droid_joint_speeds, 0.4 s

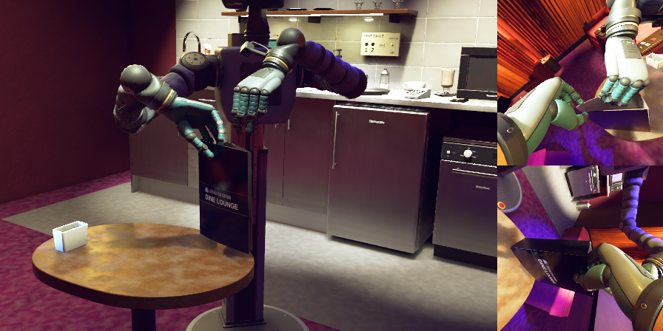R joints 53 44 -22 78 -75 100 64, 488 -198 227, 50 42 -75, -63 77 1, 0, tips 15 40 124, 21 54 126, 4 53 125, -12 49 121, -27 49 109. L joints 86 3 -63 69 -113 69 -164, 529 -134 287, 4 -14 -99, -67 73 -13, 8, tips 15 -30 124, 15 -63 125, 6 -44 75, -10 -40 66, -21 -39 60. Torso joints 678. Camera 1589 -357 466, -95 21 -23, 21 98 2

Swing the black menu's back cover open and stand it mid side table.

[0.00, 0.00, 0.00, 0.00, 0.00, 0.00, 0.00, 1.00, 0.000, 0.000, 0.000, -0.001, -0.004, 0.000, 0.000, 0.000, 0.000, 0.000, 0.000, 0.000, 0.000, 0.000, 0.000, -0.02, -0.03, -0.07, 0.01, -0.07, 0.01, 0.08, 0.91, 0.000, 0.000, 0.000, 0.000, 0.000, 0.000, 0.000, 0.000, 0.000, 0.000, 0.000, 0.000, 0.000, 0.000, 0.000, 0.000]
